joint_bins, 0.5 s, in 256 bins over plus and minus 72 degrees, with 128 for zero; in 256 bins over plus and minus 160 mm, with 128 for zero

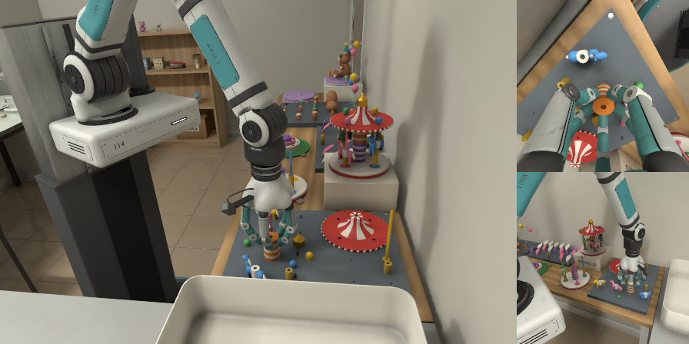R joints -4 34 116 0 30 -110, 528 33 56, 0 0 -100, -41 91 0, 31, tips 0 -23 147, 22 -7 148, 14 19 148, -14 19 147, -20 -6 148. Torso joints 722. Base. Camera 908 -453 533, -56 68 -46, 79 61 -7

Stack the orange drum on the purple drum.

120 109 135 128 140 137 22 128 134 125 119 131 123 123 121 124 133 121 124 137 131 124 128 128 128 128
